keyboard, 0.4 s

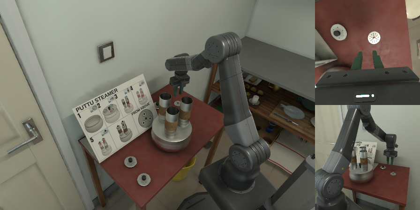R 158 803 1000, 0 100 0, 88 0 47, 28. Base. Camera 916, 3 67 74, 100 -4 0

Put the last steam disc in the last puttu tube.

> d13 f60 w28
